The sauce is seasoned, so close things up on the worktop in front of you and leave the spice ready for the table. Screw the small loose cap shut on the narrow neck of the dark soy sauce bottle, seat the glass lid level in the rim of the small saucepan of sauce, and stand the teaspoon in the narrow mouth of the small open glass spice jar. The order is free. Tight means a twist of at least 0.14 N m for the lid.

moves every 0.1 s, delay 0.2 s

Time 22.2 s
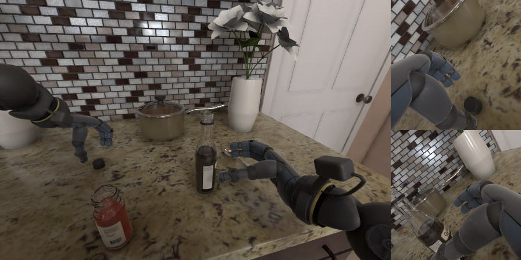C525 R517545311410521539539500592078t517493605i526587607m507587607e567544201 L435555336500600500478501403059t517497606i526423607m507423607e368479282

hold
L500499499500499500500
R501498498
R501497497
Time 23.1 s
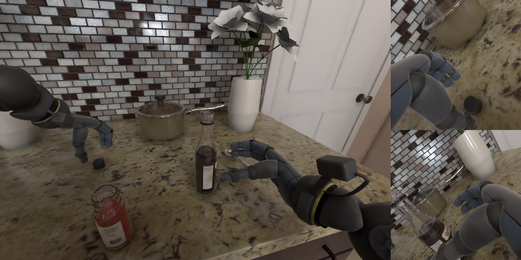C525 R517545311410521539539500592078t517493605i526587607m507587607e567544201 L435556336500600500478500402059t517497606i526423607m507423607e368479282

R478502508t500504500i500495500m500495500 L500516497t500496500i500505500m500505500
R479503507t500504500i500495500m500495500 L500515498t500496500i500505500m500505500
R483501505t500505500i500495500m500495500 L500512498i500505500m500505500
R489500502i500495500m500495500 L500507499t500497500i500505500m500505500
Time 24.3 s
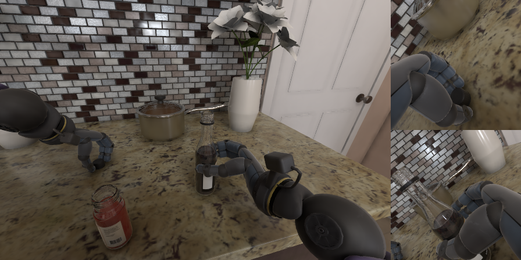C525 R506547316410521539539500592046t517508606i526569607m507569607e558544206 L435565335500600500478500402027t517484606i526442607m507442607e370483284

Rt500503500i500498500m500499500 Lt500499500i500504500m500501500
Rt500512499i500493498m500497499 Lt500491498i500505497m500503498
Rt501521497i500489496m500495498 Lt501482495i500510495m500505497
Rt501523496i500486496m500493498 Lt502476493i500514493m500507496
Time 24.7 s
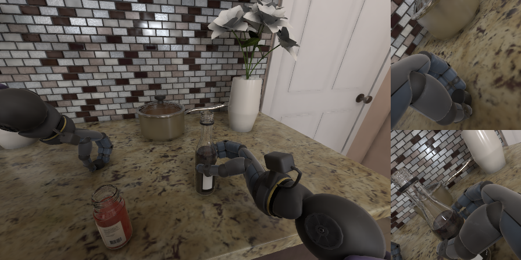C525 R506547316410521539539500592043t517508606i526566607m507566607e558544206 L435564335500600500478500402022t517483606i526446607m507446607e370483284

Rt502523496i500484496m500491498 Lt502478494
Lt502478494i500515494m500509497
hold
hold
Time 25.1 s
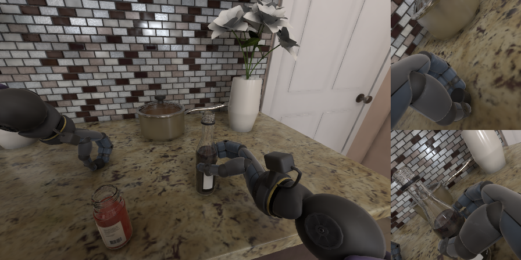C525 R506547316410521539539500592040t517511605i526566606m507566606e558544206 L435565335500600500478500402019t517481606i526446606m507446606e370483284

L500478499
L501457498
L507446498
L517447497
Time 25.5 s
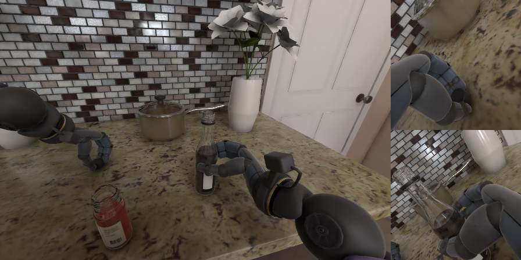C525 R506547316410521539539500592040t517510606i526565606m507565606e558544206 L435559335500600500478500402019t517481606i526447607m507447607e368479282

L537460494500502500500
L555476491500503500500
L562481488500502500500
L561476485500502500500e540522538
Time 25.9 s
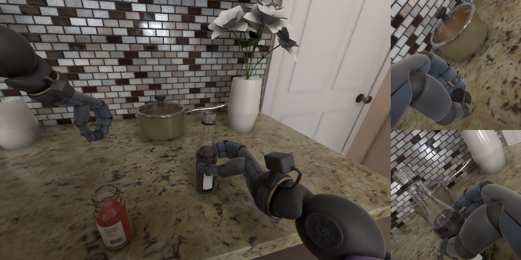C525 R506547316410521539539500592040t517510606i526565606m507565606e558544206 L446540334499600500476500403019t517481606i526447607m507447607e372481287

L558473482e546516537
L556471481500502500500
L556469480
L555467480500501500500
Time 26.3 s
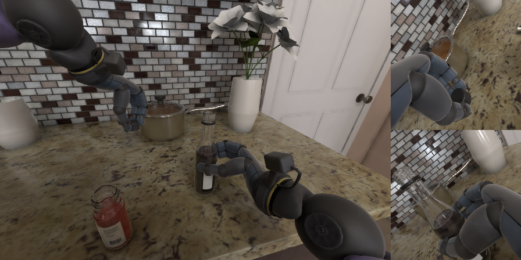C525 R506547316410521539539500592040t517510606i526565606m507565606e558544206 L471531328499600500474500403019t517481606i526447607m507447607e391489303

L554467479500501500500
L552470479500501500500e563493518
L543484482500501500500e549494511
L531498486500501500500e534495505
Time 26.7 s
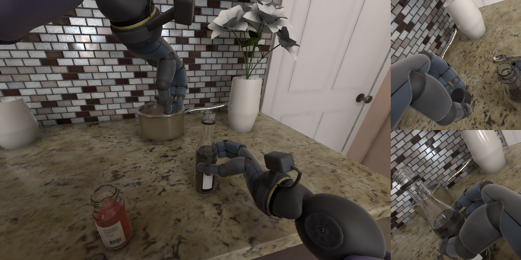C525 R506546316410521539540500592040t517510606i526565606m507565606e558544206 L494517320499600500472500404019t517481606i526447607m507447607e418489313

L516503492e517497502
L505500497
hold
L500499499
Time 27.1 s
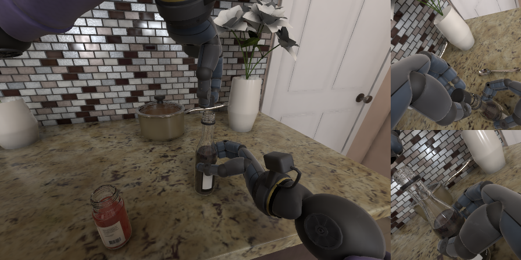C525 R506547316410521539539500592040t517510606i526565606m507565606e557544206 L505516315499600500471500404019t517481606i526447607m507447607e427488314

hold
hold
hold
L500499499
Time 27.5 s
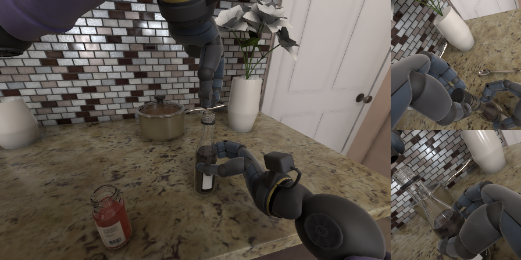C525 R506547316410521539539500592040t517510606i526565606m507565606e558544206 L505516315499600500471500404019t517481606i526447607m507447607e427488314

hold
Rt500523496
hold
hold
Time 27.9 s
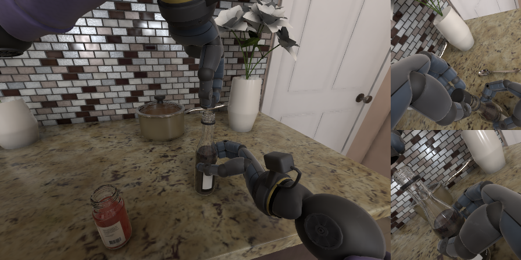C525 R506547316410521539539500592040t517510606i526565606m507565606e558544206 L505516315499600500471500404019t517481606i526447607m507447607e427488314

L501500499
L502501499
L502503498
L501504498
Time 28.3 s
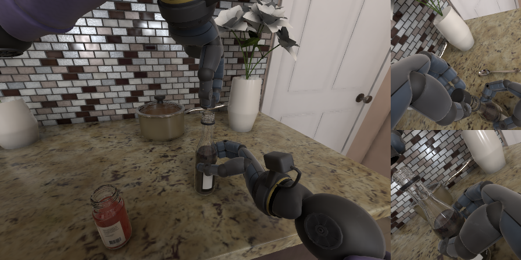C525 R506546316410521539539500592040t517510606i526565606m507565606e558544206 L506516316499600500471500404019t517481606i526447607m507447607e428488314

L500504499
L500503499
L500503499
L500504498
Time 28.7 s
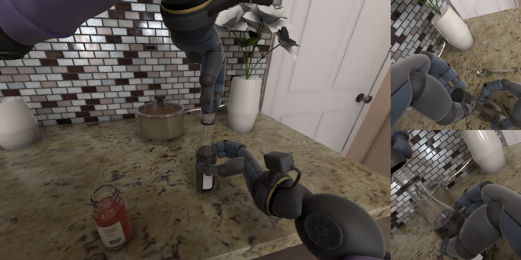C525 R506546316410521539539500592040t517510606i526565606m507565606e558544206 L506518316499600500471500404019t517481606i526447607m507447607e427489314

L500504498
L500505498
L500506499
L499506498
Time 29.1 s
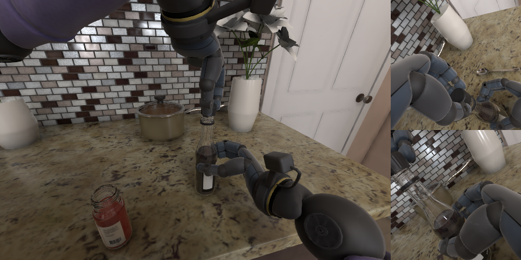C525 R506547316410521539540500592040t516510606i526565607m507566607e558544206 L506520316500600500471500404019t517481606i526447607m507447607e427490314

L500501499
hold
hold
hold
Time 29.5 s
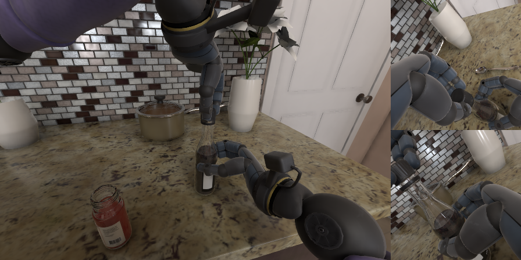C525 R506546316410521539539500592040t517510606i526565607m507565607e558544206 L506522316499600500471500404019t517481606i526447607m507447607e427491314

L500499498501515500500
L501499498501530500500
L500499498500538500500t501477493m500508497
L500499498500541500500
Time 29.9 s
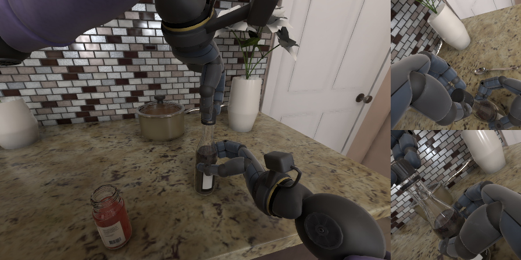C525 R506546316410521539539500592040t517510606i526565607m507565607e557544206 L506522315499600501457500410019t517481606i526447607m507447607e422490313

L501499498500540500500e476494496
L501499498500537500500
L501499498500535500500
L500499498501534500500
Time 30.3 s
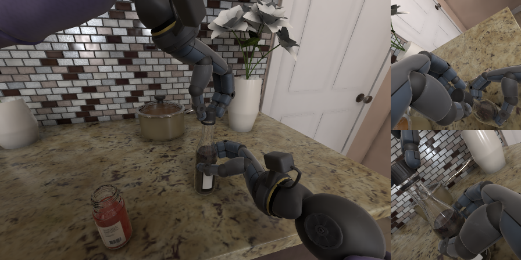C525 R506546316410521539540500592040t517510606i526565607m507565607e558544206 L506522315499600500415500448018t517481606i526447607m507447607e412488312

L500499498501532500500
L500499498501531500500
L501499497500532500500
L500499497500533500500
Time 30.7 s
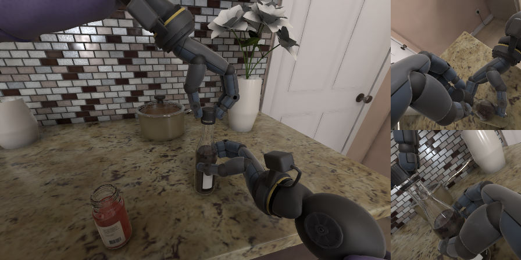C525 R506546316410521539540500592040t517510606i526565607m507565607e558544206 L506522315500600501400500493018t517481606i526447607m507447607e410488311

L500499497501535500500
Rt502523496 L500499497501537500500
L500499497501540500500
L500499498501542500500
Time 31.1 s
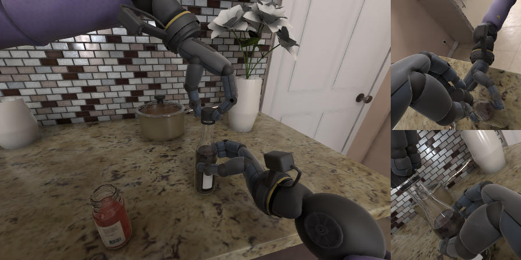C525 R506546316410521539540500592040t517510606i526565607m507565607e558544206 L506522314500600500409500542018t517481606i526447607m507447607e417490313

L499499498501546500500e539497504
L499499497501548500500
L499499497500545500500
L499499498500537501500
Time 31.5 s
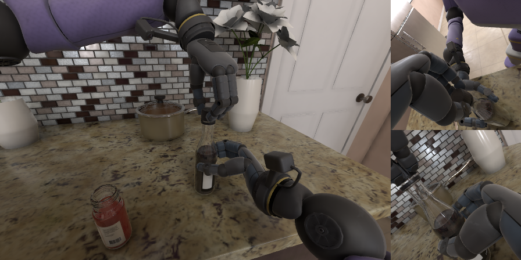C525 R506547316410521539540500592040t517510606i526565607m507565607e558544206 L506522314501600500452500588018t517481606i526447607m507447607e432490314

L499499498501521500500
L500499498501508500500
hold
L500499499
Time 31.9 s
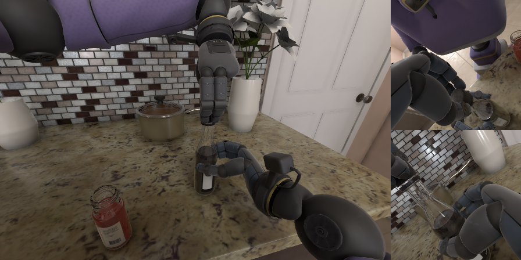C525 R506547316410521539540500592040t517510606i526565607m507565607e557544206 L505522314501600500494500600018t517481606i526447607m507447607e440489314

Lt500483496i500511496m500506498
Lt500494499i500504499m500502499
Lt500501500i500499500m500499500
Lt500503500i500497500m500497500
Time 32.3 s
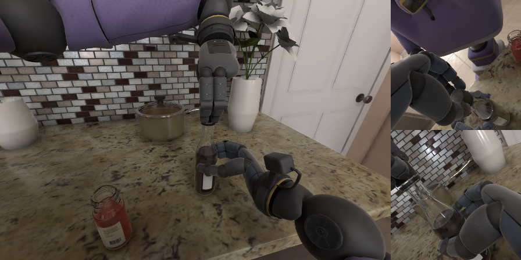C525 R506547316410521539540500592040t517510606i526565607m507565607e558544206 L506522314500600500495500600019t517481606i526446607m507446607e441489314

Lt500504500i500495500m500495500
Lt500509499i500486499m500486499
Lt500507500i500489500m500489500
Lt500501500
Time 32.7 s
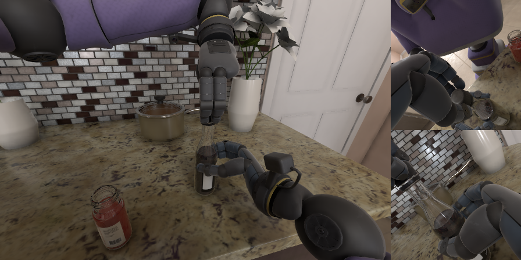C525 R506547316410521539540500592040t517510606i526565607m507565607e558544206 L506522314500600500495500600028t517485606i526442607m507442607e441489314

Li500499500m500499500
Lt500497500
L500499499500497500500
L500499499500484500500
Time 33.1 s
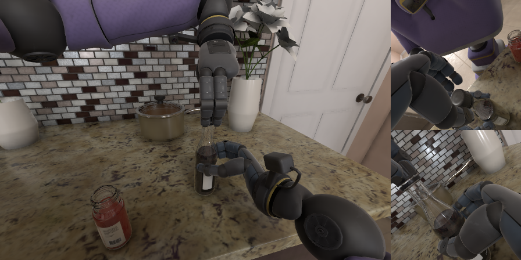C525 R506547316410521539539500592040t517510606i526565607m507565607e558544206 L506522314500600500495500600040t517488606i526433607m507433607e441489314

L500499500500470500500e476501502
L500498500500459500500
L500498500500453500500
L500498500500453499500
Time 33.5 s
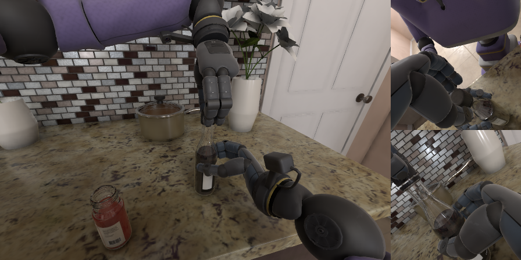C525 R506546316410521539539500592040t517510606i526565607m507565607e557545206 L506522314500600500465500594038t517487606i526433607m507433607e431490314

L500499499500456499500e465497496
L501499499500459500500
L501498499500463500500
L501498498499465499500
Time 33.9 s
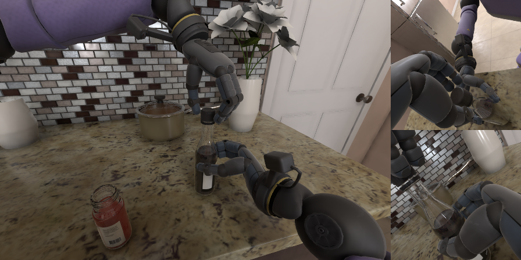C525 R506546316410521539539500592040t517510606i526565607m507565607e558544206 L506522315500600501414500551038t517487606i526433607m507433607e416489313

L500498498499467499500
L500499499500468500500
L501499499500469500500
L501499498500469500500
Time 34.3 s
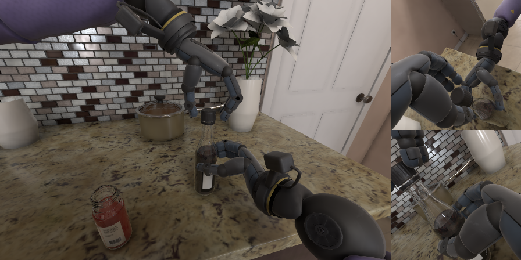C525 R506546316410521539539500592040t517510606i526565607m507565607e558544206 L506522315500600501400500503038t517487606i526433607m507433607e410488311

L500498498499468500500
L500498499499466500500
L501499499500464500500
L501499498500461500500e523502505
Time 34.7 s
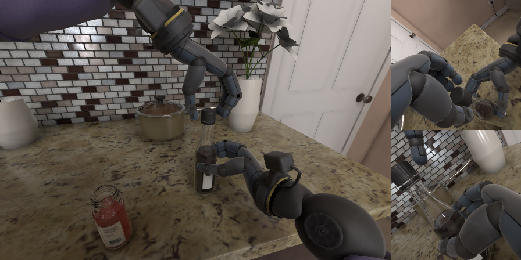C525 R506546316410521539539500592040t517510606i526565607m507565607e558544206 L506522315500600500410500457038t517487606i526433607m507433607e411488312

L501499498500459500500
L500498499500460499500
L500498498500465499500
L500498499500479500500e520499502
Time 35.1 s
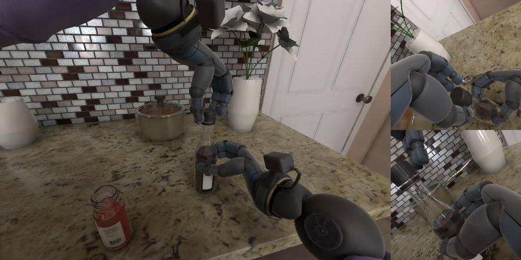C525 R506547316410521539539500592040t517510606i526565607m507565607e558544206 L506522315499600500447500415038t517487606i526433607m507433607e422490314

L500499499
hold
L499499498500500500500
L500499498
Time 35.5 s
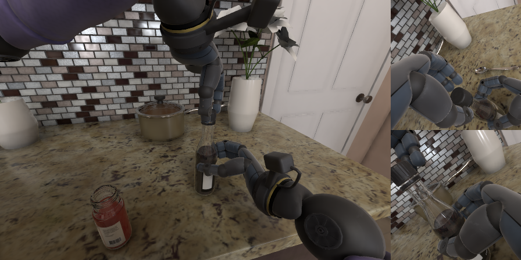C525 R506547316410521539539500592040t517510606i526565607m507565607e558544206 L506522315500600500471500404038t517487606i526433607m507433607e426489314

hold
Lt499494500i500506500m500506500
Lt499488500i500512500m500512500
Lt500488500i500511500m500511500
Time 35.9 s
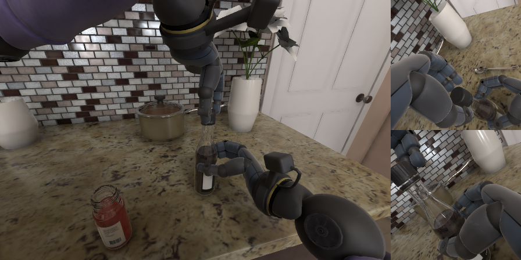C525 R506547316410521539539500592040t517510606i526565607m507565607e558544206 L506522315500600500471500404038t517487606i526433607m507433607e426490314

Lt500497499i500502499m500501499
Lt501492498i500504498m500501499
Lt502484495i500510496m500505498
L500498499500502500500t502481494i500513495m500507498
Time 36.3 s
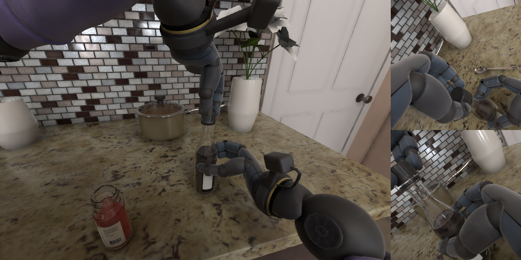C525 R506547316410521539539500592040t517510606i526565607m507565607e558544206 L506522315500600500471500404022t517479606i526441607m507441607e427490314

L500498499500515500500
L500498499501529500500t501481494i500515494m500508497
L500499499501538500500
L500498498500541500500
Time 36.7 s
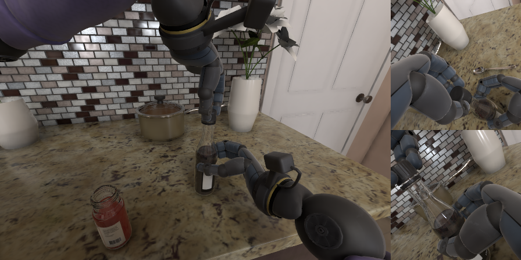C525 R506547316410521539539500592040t518510606i526565607m507565607e557544206 L506522315499600500457500410019t517477605i526442606m507442606e421489314

L500498499500539500500
L501498499501537500500
L501498499501535500500e489494498
L501498498500533500500
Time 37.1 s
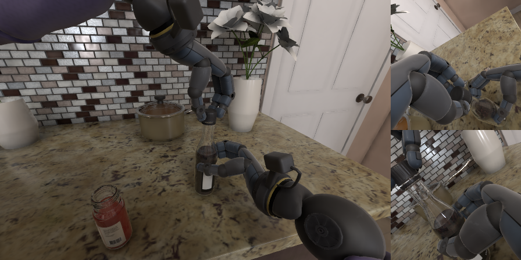C525 R506547316410521539540500592040t518510606i526565607m507565607e558544206 L506523315500600500415500448019t517477605i526443606m507443606e411488311

L500498498500532500500
L500498498501531500500
L500498498501531500500
L501498498500532500500
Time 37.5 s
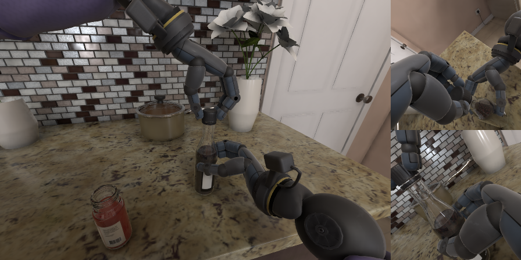C525 R506546316410521539540500592040t517510606i526565607m507565607e558544206 L506522315500600500400500494019t517477605i526443606m507443606e410487311

L501498498500535500500
L500499498501537500500
L500499497501540500500
L500499497501543500500
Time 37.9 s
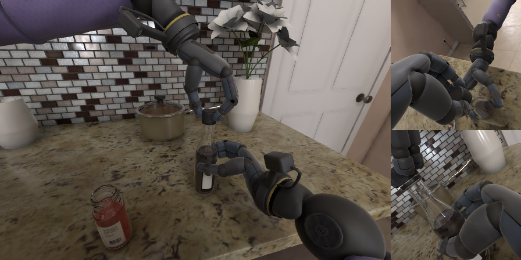C525 R506546316410521539540500592040t517510606i526565606m507565607e558544206 L506522315500600500409500541019t518477605i526443606m507443606e416489313

Rt500523496 L500499497500546500500e539499504
L500499498500549500500
L500499498501546500500t495481494i500513495m500507498
L500499497501538500500
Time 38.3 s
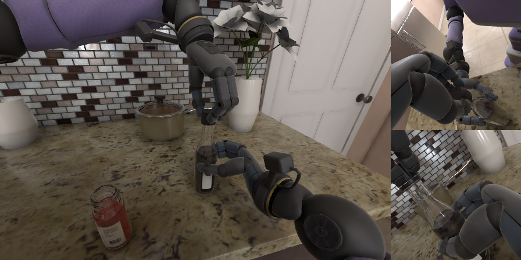C525 R506547316410521539540500592040t517510606i526565606m507565606e557545205 L506523315500600500451500587018t522477605i526443606m507443606e432489314

L500499498501523500500t492481494
hold
Lt490481494
hold
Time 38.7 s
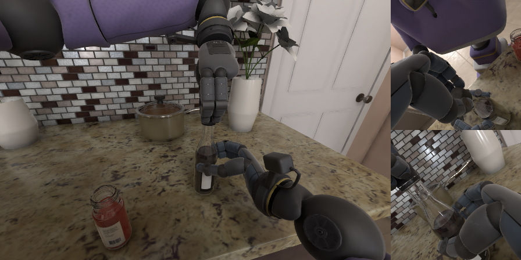C525 R506547316411521539540500592040t517510606i526565606m507565606e557545205 L506522315501600500494500600017t524477605i526444606m507444606e440489314

Rt500518497i500489497m500494499 Lt493486496i500510497m500505499
Rt500506500i500496500m500498500 Lt497495499i500503499m500502500
Rt500499500i500501500m500501500 Lt500501500i500499500m500499500
Rt500497500i500503500m500503500 Lt500503500i500497500m500497500
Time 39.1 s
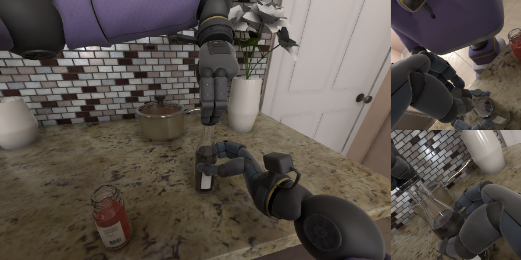C525 R506547316411521540540500591040t517509606i526565606m507565606e557545205 L506522315501600500493500600018t524477605i526443606m507443606e440489314

Rt500496500i500505500m500505500 Lt499505500i500495500m500495500
Rt499486499i500517500m500518500 Lt495517500i500484500m500482500
Rt499490499m500516500 Lt494528500i500473500m500472500
Rt499494500i500510500m500510500 Lt494523500m500477500
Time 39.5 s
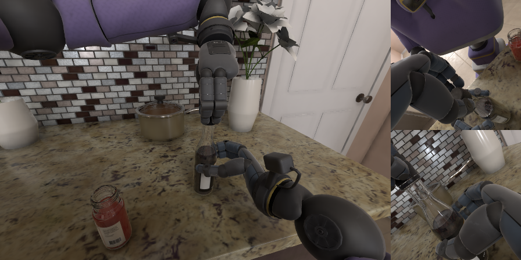C525 R506547316410521539540500592049t518505606i526569606m507569606e557544206 L506523315501600500494500600027t524481605i526439606m507439606e440489314

Rt500499500
Rt500501500 Lt498503499
R502497497 L500496498m500499500
R516495491 L500481498499499500500
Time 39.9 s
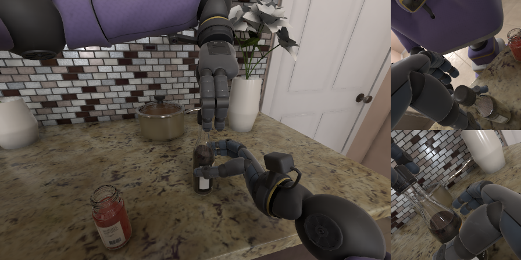C525 R506547316410521539540500592071t517496606i526583607m507583607e558544206 L506523315501600500494500600077t518507606i526414607m507414607e440489314

R533492484 L500468499498496500500e502484502
R548490478498500496500 L501475502494484498500e491491502
R554489474496500492500 L500492506490472496500e478506501
R556489472494500488500 L499503510487466495500e472513500
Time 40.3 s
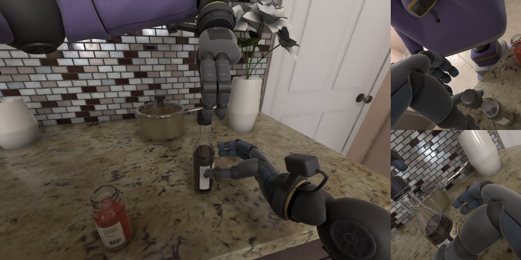C525 R515545311410522539540500592070t517497605i526583607m507583607e568544200 L506514315501600498489502599077t517506605i526413607m507413607e439485314

R557489472492501485500 L499507511487464495500
R557488473492503484500 L499509510487464495500
R556488473493505485500e534482477 L498510509487465494500
R556486473494506486500e530481476 L497511509487465494500
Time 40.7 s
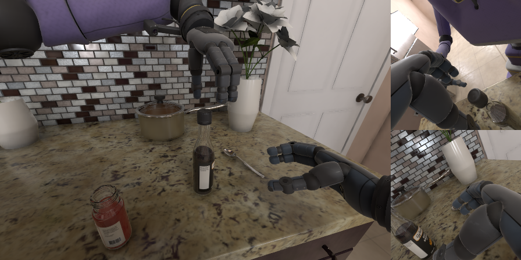C525 R540541300417542537541502591070t517497605i526583607m507583607e586538189 L506516319513598483443521580077t517506605i526413607m507413607e425491314

R553485475494507488500 L497512509485466495500
R544486480496507490500 L496513508483467495500
R532490485497506493500 L495514507483467495500
R517494492 L493514506481468496500e468506486
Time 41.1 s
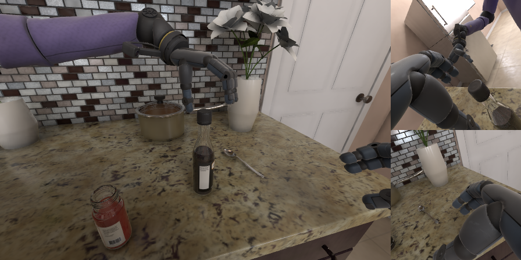C525 R563537289431561539550501586070t517497605i526583607m507583607e597530179 L506521323531591474415539535077t517506605i526413607m507413607e409498309

R505497497500501499500 L492514505480469495500e471503486
L491516505479469495500
L490516503477470495500
L488517501476472494500
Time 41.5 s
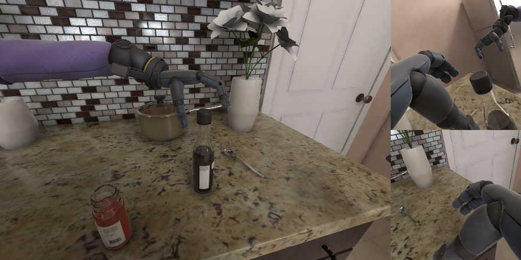C525 R570535287436564541554500584070t517497605i526583607m507583607e599528177 L504528325551580468414547481077t517506605i526413607m507413607e395500302

L487518500475473493500
L484520499473475492500
L482520496472479491500
L482520493474484491500
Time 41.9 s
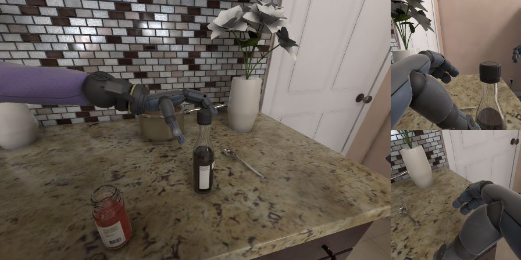C525 R570535287435564541554500584070t517497605i526583607m507583607e599528177 L499535326571562467436536432077t517506605i526413607m507413607e386502295

L484518491477488491500
L489518489479491491500
L500518485481492492500
L508515485486494494500
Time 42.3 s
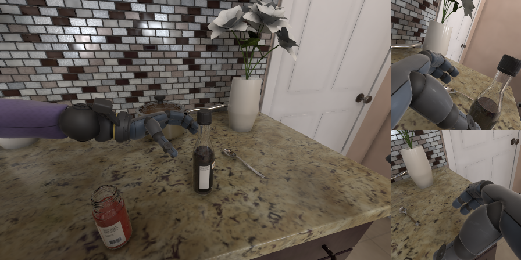C525 R570535287435564541554500584070t517497605i526583607m507583607e599528177 L492543324585539465457513410077t517506605i526413607m507413607e381513285

L507507491493497497500
hold
L500499498
hold
